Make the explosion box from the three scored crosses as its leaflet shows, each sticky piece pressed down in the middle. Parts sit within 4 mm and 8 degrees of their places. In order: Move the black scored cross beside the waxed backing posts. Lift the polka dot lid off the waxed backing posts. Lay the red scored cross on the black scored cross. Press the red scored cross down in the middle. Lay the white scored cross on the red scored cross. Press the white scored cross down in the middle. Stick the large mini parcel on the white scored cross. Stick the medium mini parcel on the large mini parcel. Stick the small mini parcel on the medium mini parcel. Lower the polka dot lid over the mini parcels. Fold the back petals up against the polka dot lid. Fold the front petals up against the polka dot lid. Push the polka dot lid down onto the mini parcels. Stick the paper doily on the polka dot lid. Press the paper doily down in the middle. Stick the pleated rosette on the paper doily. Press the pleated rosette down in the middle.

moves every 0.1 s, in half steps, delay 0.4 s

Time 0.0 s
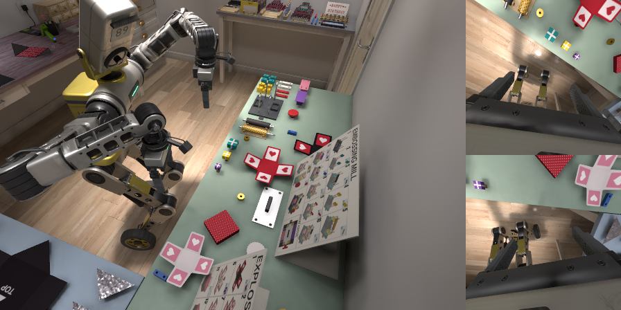C547 R449650369500600500497500400110e387609334 L477632447500600500497500400110e450588513

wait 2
L504500500499502498500
L512502497497506495500
L521502496493510490500
L529502493493514485500
L538500492491518482500
L545500492490522478500e501500516
L552498492489526472500e499498520
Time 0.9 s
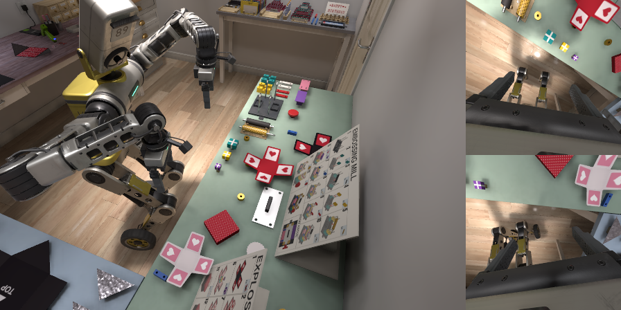C547 R449650369500600500497500400110e387609334 L479632446504600498493498400110e451589514

L559492488488532467500e500502522
L565488486489536462500e502506522
L569482489492540458500e503506527
L571474488495544451500e502506529
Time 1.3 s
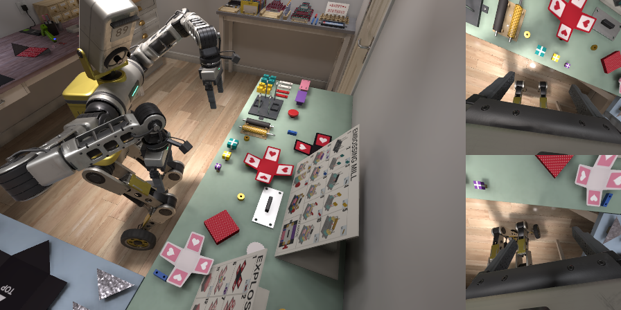C547 R449650369500600500497500400110e387609334 L489632445519598489477493403110e451589517

L572466487497550444500e502508529
L570458486503552438500e502510532
L563450487507554434500e501510535
L555442486511558426500e500510536
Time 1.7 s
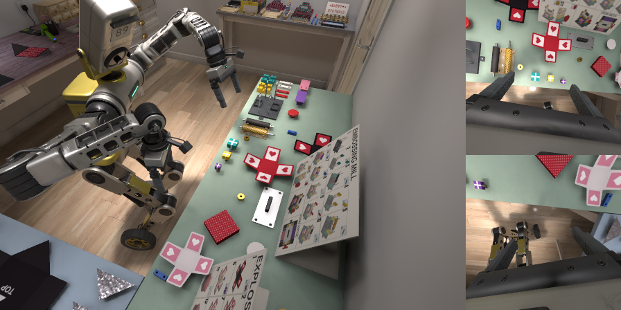C547 R449650369500600500497500400110e387609334 L505627441545584471444502417110e452590522

L545434485517558420500
L531428485520558413500
L515422486525558405500
L498420489530558399500
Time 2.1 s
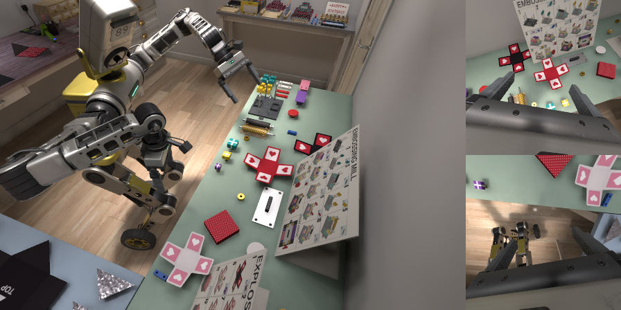C547 R449650369500600500497500400110e387609334 L517617439565561455426535443110e452593529

L481418496533554393500
L466422503532550388500
L450432511533546386500
L438444521533542386500
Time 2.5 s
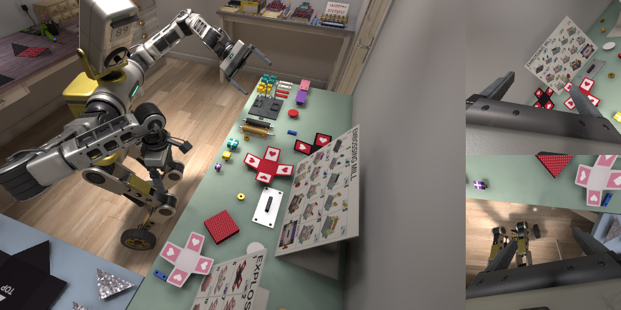C547 R449650369500600500497500400110e387609334 L521601436570524432453587483110e451596538

L434458534533536386500
L433480544534532390500
L436504551536530393500
L440526558539528398500
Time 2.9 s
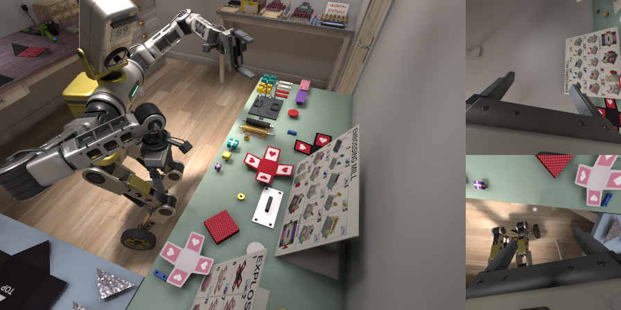C547 R449650369500600500497500400110e387609334 L509585439545490411544589512110e448599549

L450548566542524403500
L460568574545524411500e472526545
L470584582549522418500e472528542
L483596592554522425500e470528541
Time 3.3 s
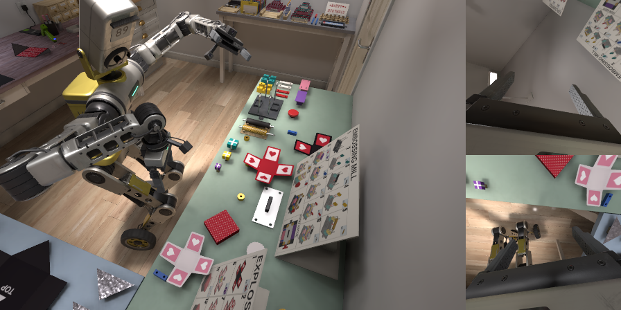C547 R449650369500600500497500400110e387609334 L497586449519491402592536514110e444605560

L490604602558520431500e469524537
L496610612562520441500e467520533
L502610620564520449500e466520532
L506606630564518459500e466520529
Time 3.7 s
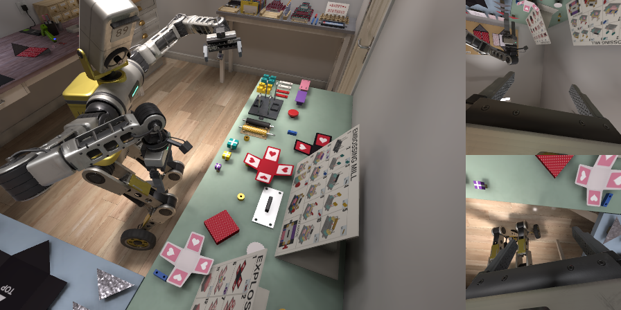C547 R449650369500600500497500400110e387609334 L490603467505520402596472499110e437611569

L504598638562516467500e467518526
L502588642562516474500e466518525
L498578644560514482500e471520521
L493566643557510489500
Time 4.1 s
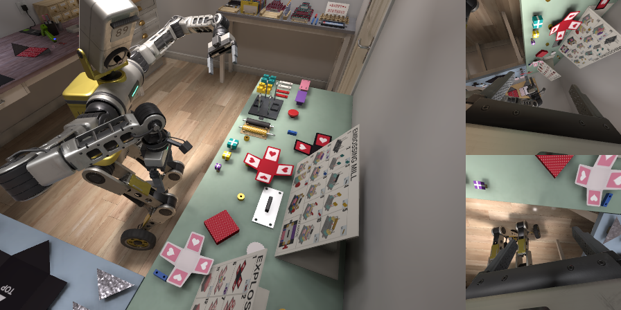C547 R449650369500600500497500400110e387609334 L490627492507559420576445466110e430615577

L487556637553508494500
L481544629549506499500
L477534622544504502500
L474526610541504504500
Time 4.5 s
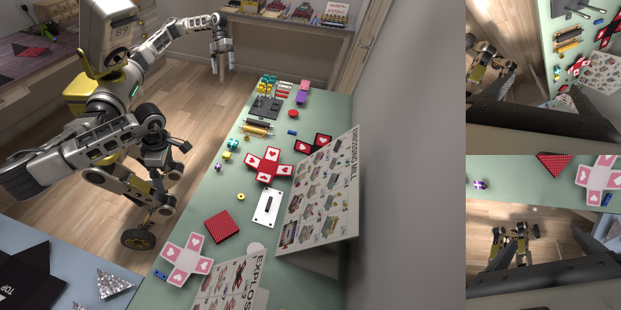C547 R449650369500600500497500400110e387609334 L489645527512589455563458434110e422620582

L472520597536502508500
L472514585530500509500
L473510572525500510500
L476506558522500507500
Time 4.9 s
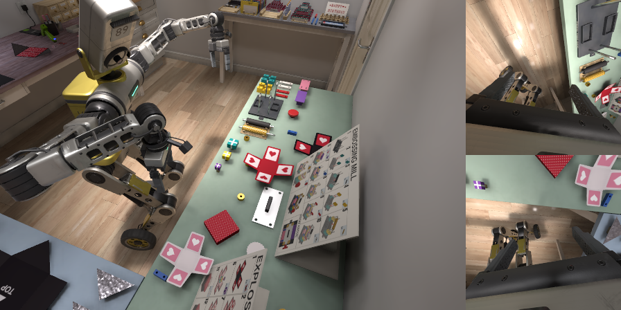C547 R449650369500600500497500400110e387609334 L483653552508598485560483422110e416622585

L480504546516498506500
L484502534510498505500
L490500521508500505500
hold
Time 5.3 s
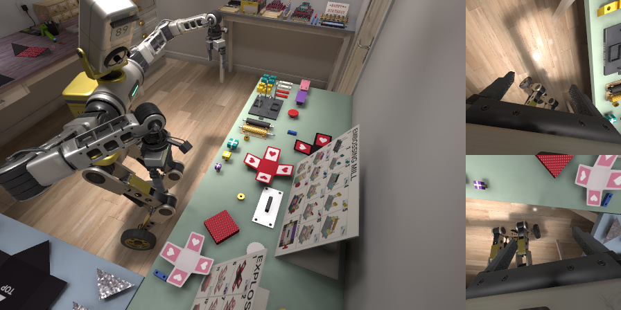C547 R449650369500600500497500400110e387609334 L478655567502600502561500421110e412624586

L498500501
L500500500
hold
hold
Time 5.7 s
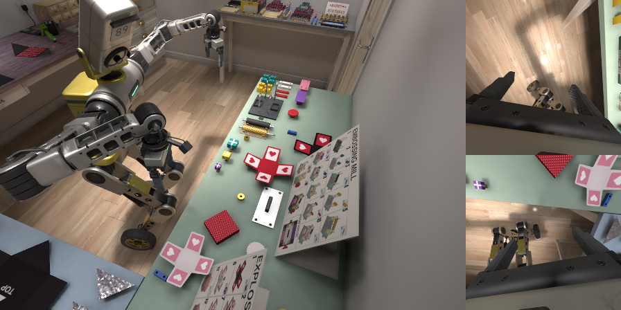C547 R449650369500600500497500400110e387609334 L476655571500600507561506421110e411624587

hold
R503502501502500499500
R506506501502500496500
R511512502503498493500
R517516504506498491500
R520520506510498489500e500530493
R524522508510496486500
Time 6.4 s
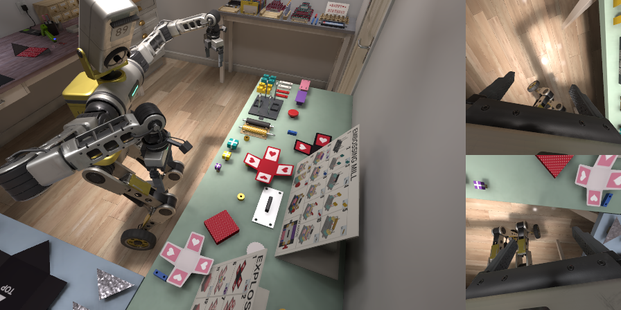C547 R449650369500600500497500400110e387610333 L476655571500600507561506421110e411624587

R529524512511494483500 L500500500
R538528518511494481500e511552491
R542530525514492477500e509558492
R546528534514490474500e513562494
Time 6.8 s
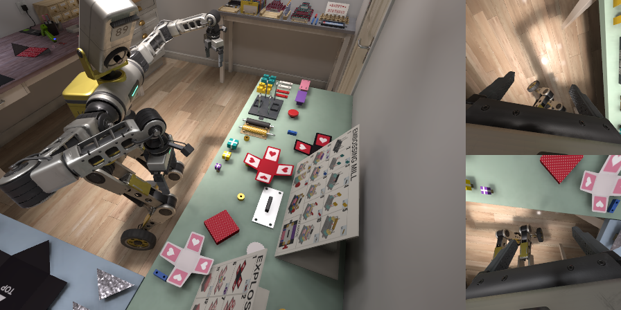C547 R453655370509599507500507400110e387616332 L476655571500600507561506421110e411625587

R554524546516488470500e522568498
R560520556518486469500
R572512563518484462500
R593494571517482449500e541572512
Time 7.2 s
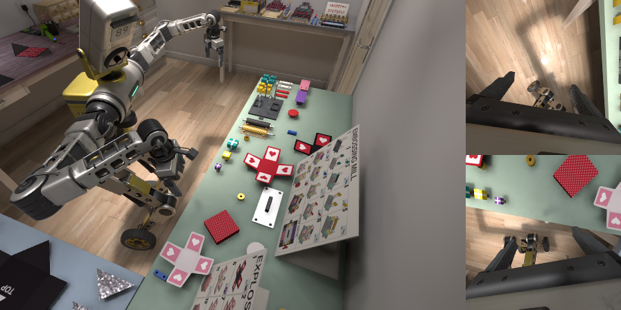C547 R461660374522596516506515401110e390629330 L476655571500600507561506421110e411625587

R612474570514484436500e551564520
R622450564508486428500e555554522
R622430559503486424500e556542523
R610414562500486419500e554534525
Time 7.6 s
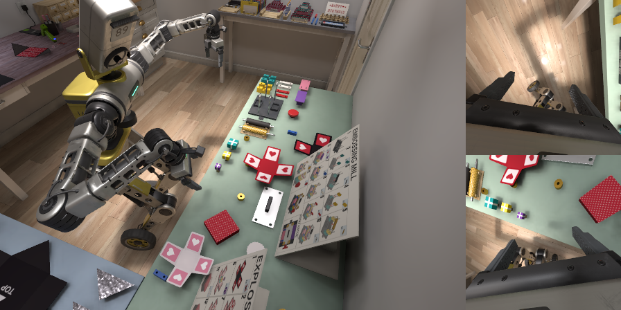C547 R475664387543585531522523405110e397645331 L476655571500600507561506421110e411625587

R592400572495482415500e556528528
R570390586491478413500e561522532
R545384599487476411500e564516537
R516382613483472408500e567510540
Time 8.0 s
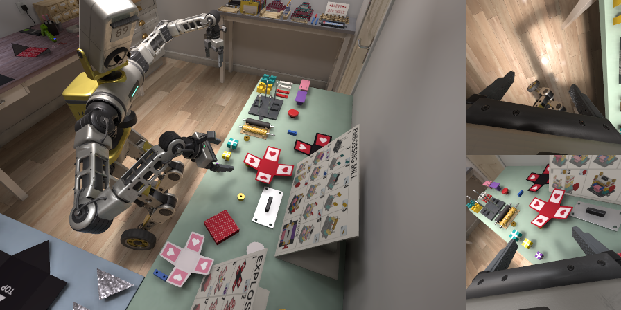C547 R500652401575551542543510410110e410655337 L476655571500600507561506421110e411625587

R490384624480470406500e568502542
R466394627475470402500e566492543
R445410624469470401500e560484542
R428432621466472403500
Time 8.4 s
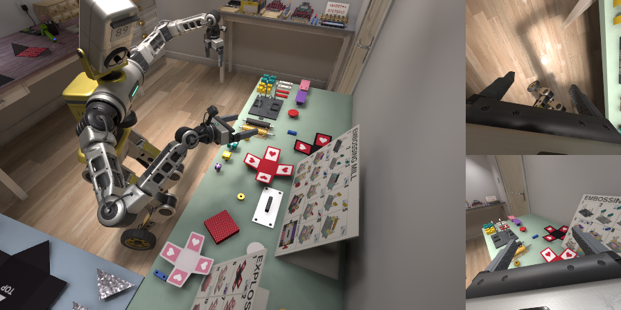C547 R513629421584502554553472420110e424658345 L476655571500600507561506421110e411625587

R419456614461472404500
R414486610458472406500e548464538
R413516604455470408500e545466540
R416548598450468411500e542464542
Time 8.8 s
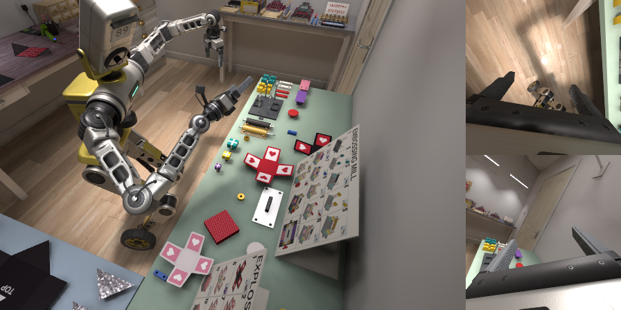C547 R505607448555464575531425441110e438656354 L476655571500600507561506421110e411625587

R423572583447468415500e537456538
R434594567445468419500e533458540
R451608549444468424500
R467614531443468430500
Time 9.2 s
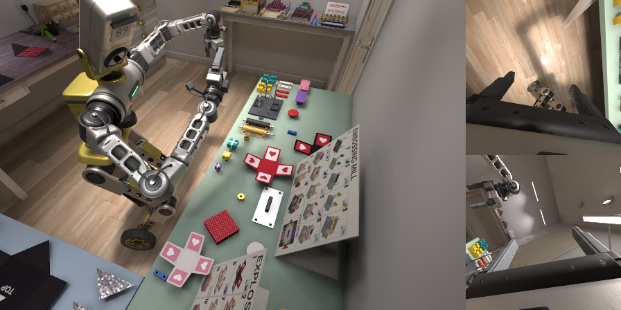C547 R484608474505472596473407474110e448648363 L476655571500600507561506421110e411625587

R486616511441470435500e522456538
R501610494441474443500e518458536 Le504506500
R516602480442476447500e516460532
R527588468445478452500e512460530 Le502508499
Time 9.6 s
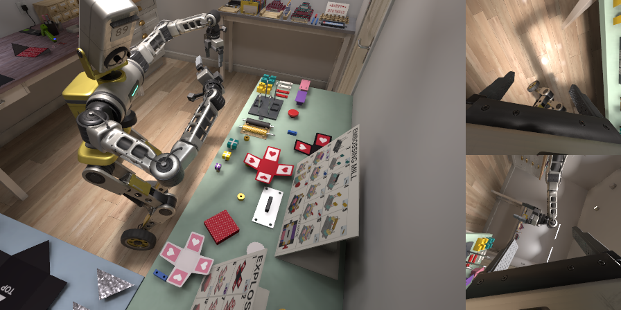C547 R473627485479512597432427495110e454638371 L476655571500600507561506421110e411624587

R533572462448482457500e510460530
R537560457451486465500e506468524
R538542456456488469500e504468521
R535532458461490473500e503472519
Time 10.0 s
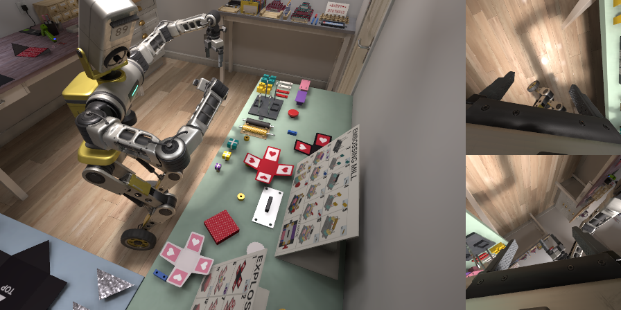C547 R475650483477560577408461503110e457630378 L476655571500600507561506421110e411625587

R531524463467494478500e503478519
R527516468475494483500
R521510474480496487500
R514504484487498492500
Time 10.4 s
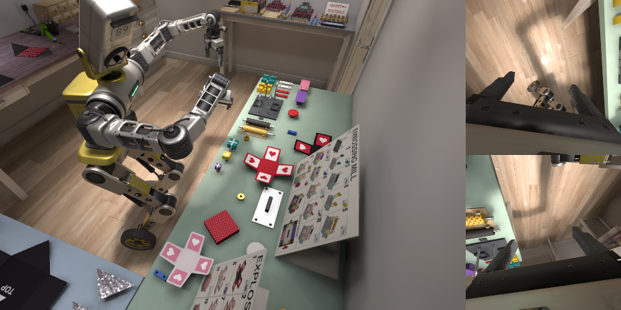C547 R482662474489586549401487501110e459624382 L476655571500600507561506421110e411625587

R507502493492500495500
hold
R500500500
hold
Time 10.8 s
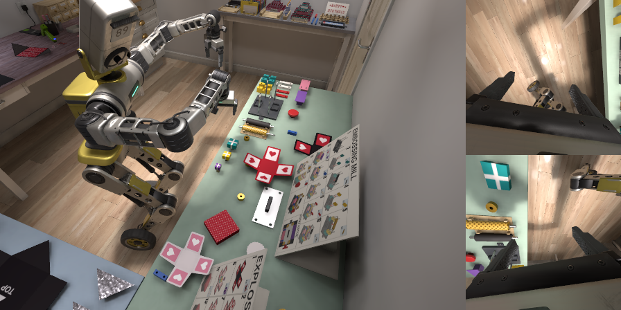C547 R488665468499595533400499499110e459620385 L476655571500600507561506421110e411625587

hold
B500500499
B502500493
B505500483
B509500473
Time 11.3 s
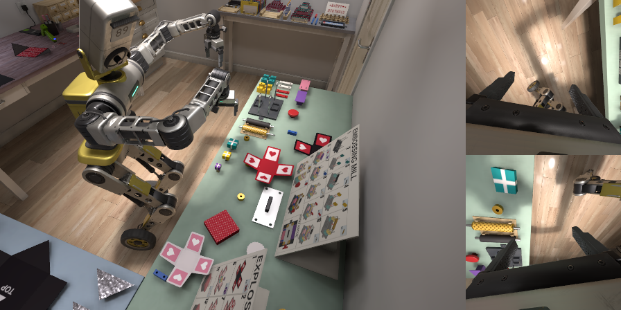C547 R488665467500595531400500499110e459620385 L476655571500600507561506421110e411625587

L502500499 B511500464
L502500499 B514499455
R499500498 L502500499 B516499447
B518499439
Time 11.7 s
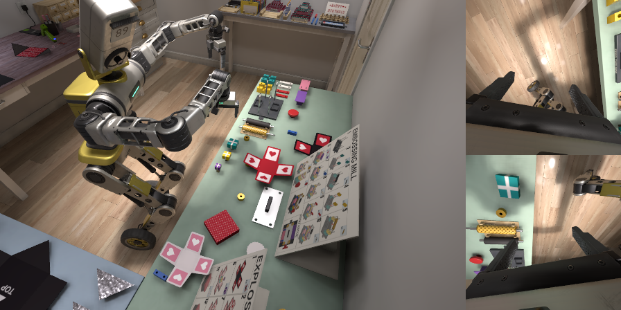C547 R491665461502595531400500505110e457620381 L485655565500600507556505418110e419625585

R500500497 L501500499 B520499433
B522499428
L500500497 B523498424
B524498420
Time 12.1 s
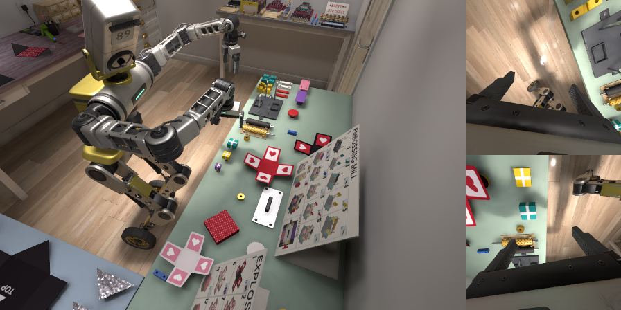C547 R496665444506595530402500519110e451620369 L505655548501600507544505410110e444625576

B525498418
L501500498 B525498418
B524498419
B524498421
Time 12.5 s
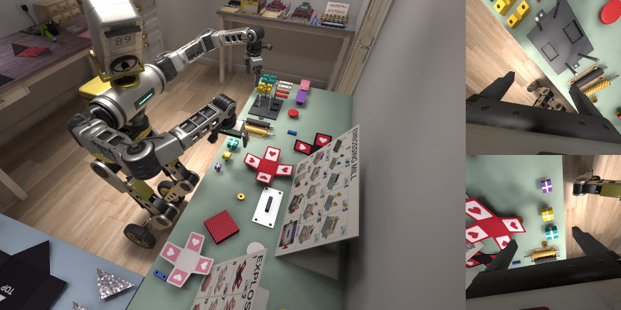C547 R499665412514595528410500543110e438620353 L534655510503600506520506402110e479625557

B523499424
B522499428
L499500502 B520499434
B518499440
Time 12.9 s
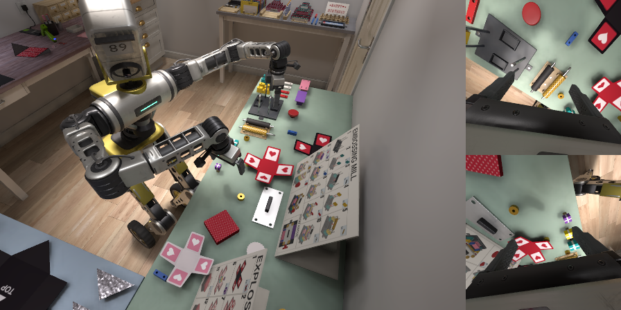C547 R495665386519595524421500561110e420620340 L550655475504600506499506400110e509625527

B516499447
B513499456
L500500502 B510499465
R502500502 B508500474
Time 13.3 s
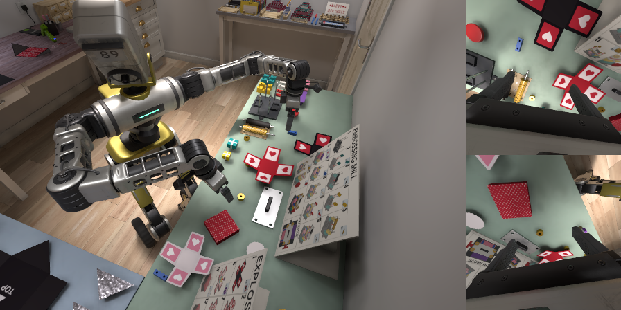C547 R486665363524595520435500576110e404620333 L558655438505600505479506402110e529625498

B505500483
R502500502 L502500504
L500498504
hold
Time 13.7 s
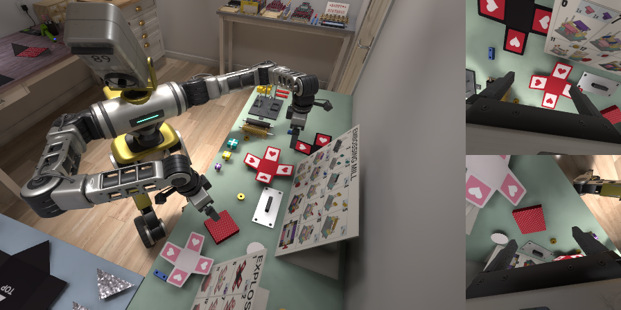C547 R480665351526595517444500583110e395620330 L559655418506600504468506405110e537625481

hold
hold
hold
R516524492500500500491 L508512520500500502478
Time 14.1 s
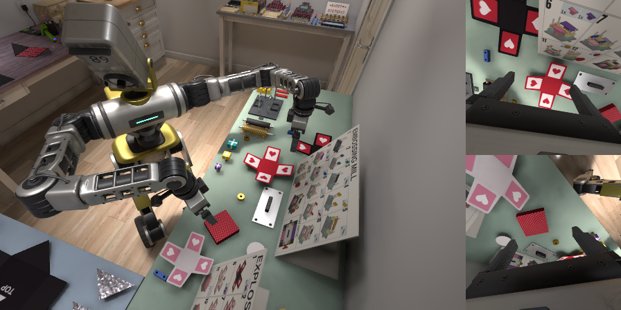C547 R479665350526595517445500583110e394620330 L559655417506600504467506406110e537625480

R534550484 L518526542500500504500
R544572486 L528540562500500508500
R544578490500498500500 L532546572500500508500
R532570496 L534548578498498508500
R520550502 L534548578498498508500
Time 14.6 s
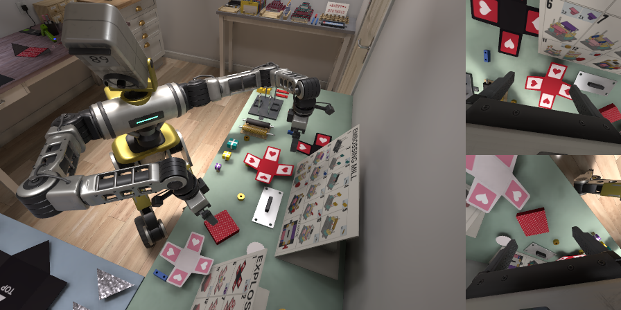C547 R481668349526595517445500583101e397623330 L560656419505600504467505406110e537627483

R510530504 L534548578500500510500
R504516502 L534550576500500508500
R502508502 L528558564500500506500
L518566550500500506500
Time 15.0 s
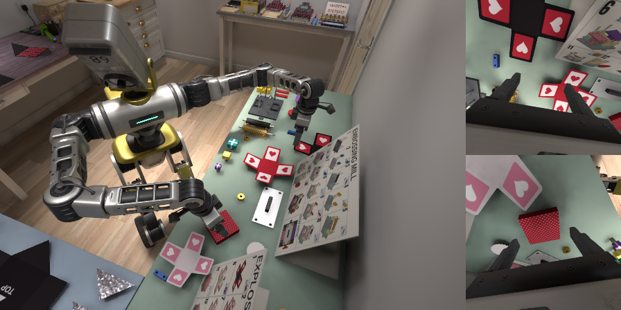C547 R489683347525595518444499583101e404630333 L567666435498600503467502406088e532632494

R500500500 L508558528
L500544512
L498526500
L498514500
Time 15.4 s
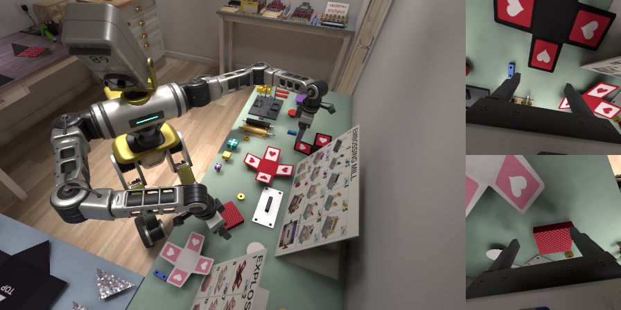C547 R490686348525595517444500583101e404631333 L574678450492600503467500406088e528634500

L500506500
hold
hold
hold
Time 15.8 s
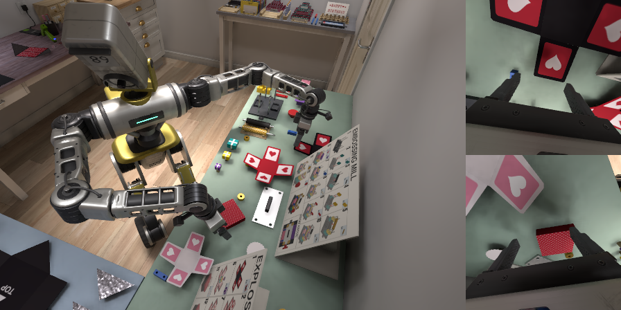C547 R490686348525595517444500583101e404631333 L574687452491600503467500406088e527635501

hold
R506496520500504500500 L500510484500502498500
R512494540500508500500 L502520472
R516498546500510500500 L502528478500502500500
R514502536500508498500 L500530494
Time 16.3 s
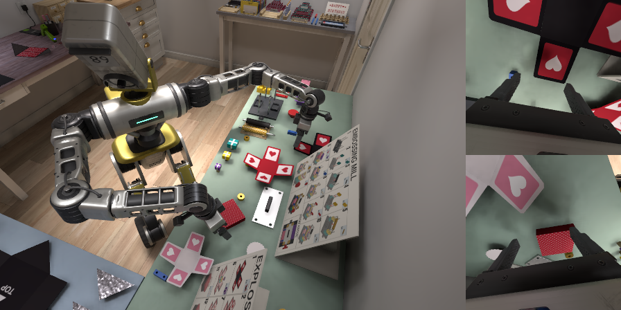C547 R490686348525595517444500583101e404631333 L574687452492600503467500406088e527635501

R510504524 L498522500
R504502514500502500500 L498512500
R502502506
hold
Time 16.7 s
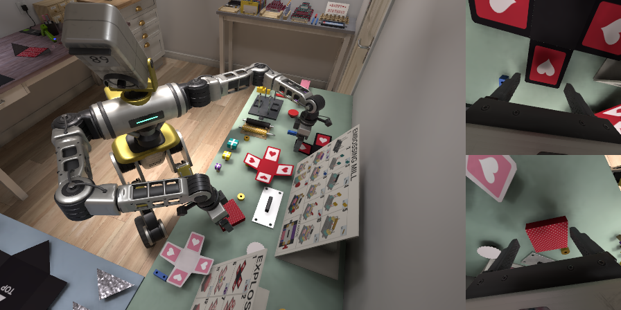C547 R493686356527595516450500586101e407630334 L574692448492600503466500406088e529634499

hold
hold
hold
R504514502 L500500500500500500497
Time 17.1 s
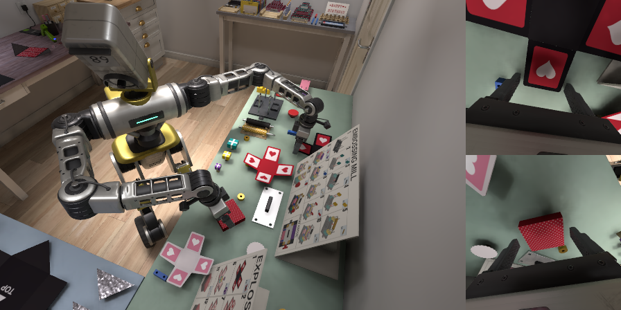C547 R494686358527595515450500587101e408630335 L574694448492600503466500406088e529634499

R508530504 L500500500500500500497
R510536506 L500500500500500500497
R510530506 L500500500500500500497
R506518504 L500500500500500500497
R502506500 L500500500500500500497
L500500500500500500497
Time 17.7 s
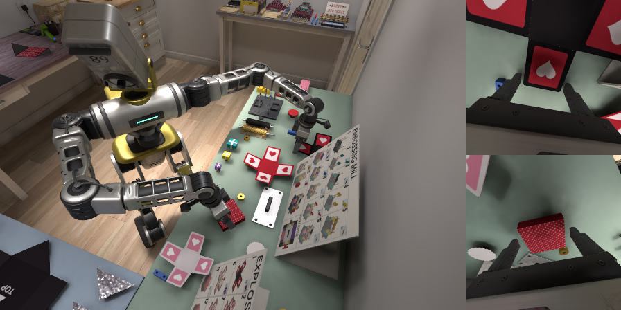C547 R495690358527595515450500587101e410633336 L574694448492600503466500406083e529634499

L500500500500500500497
L500500500500500500497
R500500500500500500497 L500500500500500500497
L500500500500500500497
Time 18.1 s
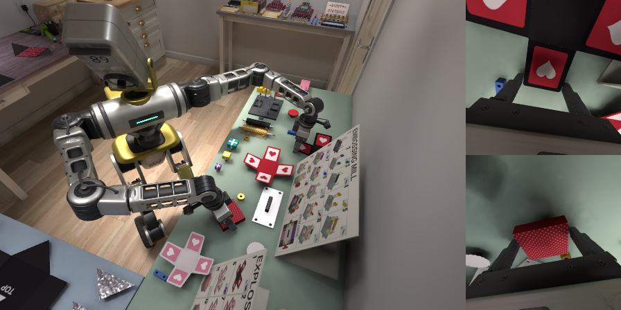C547 R496693359527595515450500587101e410634336 L574694448492600503466500406077e529634499

R500500500500500502497 L500500500500500500497
L500500500500500500497
R500500500500500500497 L500500500500500500497
R500500500 L500500500500500500497
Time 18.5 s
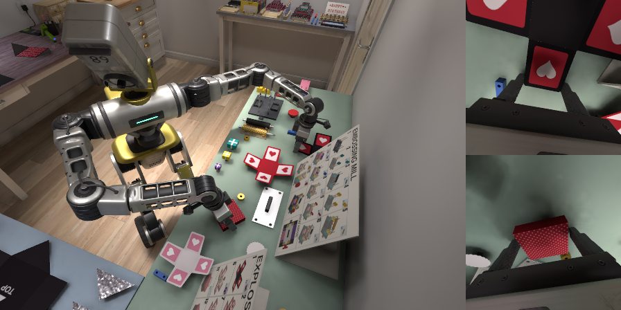C547 R496693359527595515450500587098e410634336 L574694448492600503466500406073e529634499

R500500500500500500497 L500500500500500500497
L500500500500500500497
R500500500500500500497 L500500500500500500497
L500500500500500500497
